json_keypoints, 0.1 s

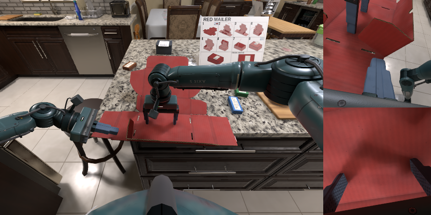R 479 3 930, 5 0 -100, 2 100 0, 100. L 409 165 957, 5 -89 -45, -100 -5 -1, 0. Base. Head 0 43. Camera 111 0 1348, 73 0 -68, 0 -100 0
{"right": {"points": [473.6, 2.7, 1049.9, 478.1, -57.1, 930.0, 480.8, 62.4, 930.1]}, "left": {"points": [402.2, 272.7, 1010.6, 398.7, 164.9, 957.0, 418.6, 166.0, 957.2]}, "base": [0.0, 0.0, 0.000], "head": [0.000, 0.751]}

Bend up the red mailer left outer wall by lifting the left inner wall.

{"right": {"points": [470.5, 2.9, 1035.0, 473.4, -57.3, 915.2, 475.9, 62.5, 915.0]}, "left": {"points": [363.1, 309.2, 973.7, 380.4, 195.4, 938.3, 399.9, 200.0, 938.6]}, "base": [-0.1, 0.0, 0.000]}
